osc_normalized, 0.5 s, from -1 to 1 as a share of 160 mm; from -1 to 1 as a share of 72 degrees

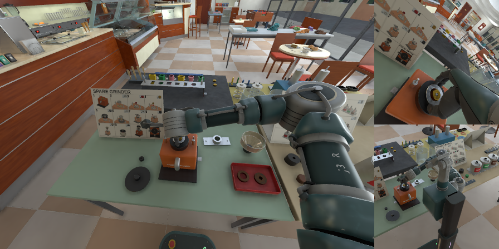R 482 81 182, -1 0 -100, 100 1 -1, 49, tips 14 14 124, 23 78 125, 6 79 125, -10 43 56, -22 42 51. Base. Head 6 46. Camera 134 6 636, 69 7 -72, 10 -99 0

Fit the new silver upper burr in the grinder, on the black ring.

[0.022, -0.029, 0.190, 0.000, 0.000, 0.000, -0.34, -0.001, -0.060, 0.001, -0.001, 0.057, -0.001, 0.000, 0.069, -0.005, 0.003, -0.010, 0.014, 0.000, 0.000, 0.000, 0.000, 0.000, 0.000, 0.000, 0.000]
